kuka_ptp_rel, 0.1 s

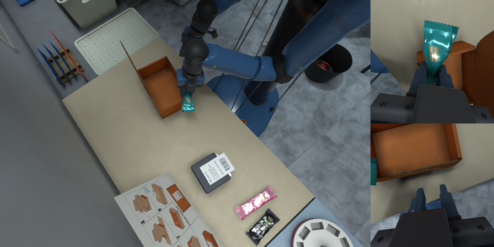R joints -25 -21 128 -13 -84 24, 374 -129 880, 44 -3 -90, -1 -100 3, 30. L joints -26 6 111 -5 -107 93, 458 50 909, 19 -1 -98, 92 -36 18, 24. Torso joints 710. Base. Camera 605 398 1617, -11 -31 -94, -89 46 -5

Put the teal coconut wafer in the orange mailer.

L: PTP_REL {A1 -1.73, A2 4.21, A3 -5.92, A4 0.41, A5 0.30, A6 6.07}
L: GRIP(23.8)
